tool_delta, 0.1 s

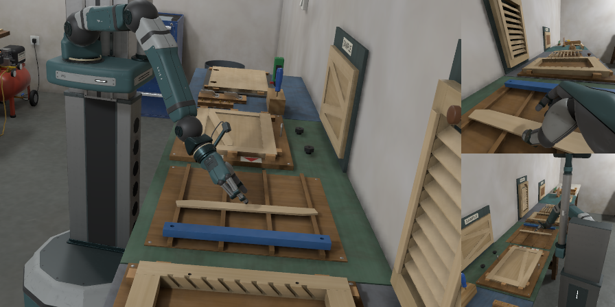R 85 603 1218, 73 69 1, 1 0 -100, 28, tips 15 18 125, 16 77 126, 6 44 74. Base. Camera 643, 3 37 93, 100 -8 0

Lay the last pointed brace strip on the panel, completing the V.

R498500502500500500501t500500500i500500500m500500500 B500500500
